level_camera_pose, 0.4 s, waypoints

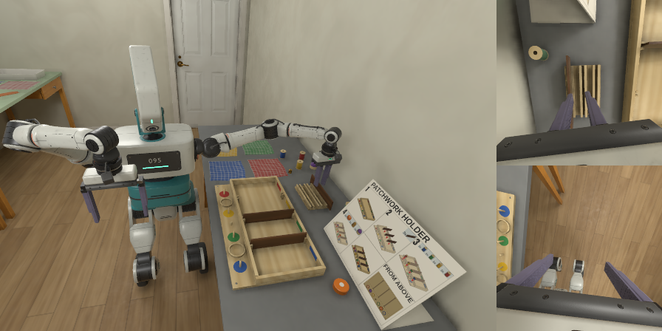R -355 578 586, 0 100 0, -96 0 -28, 128. L 402 712 1006, -1 100 0, -95 -1 -33, 30. Base. Camera 803, 4 53 84, 100 -7 0
R411644397500600500404500472128 L601678501499600500405499467030 B500500500

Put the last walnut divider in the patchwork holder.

R411645396 L607688506500600500402500478030 B501500500
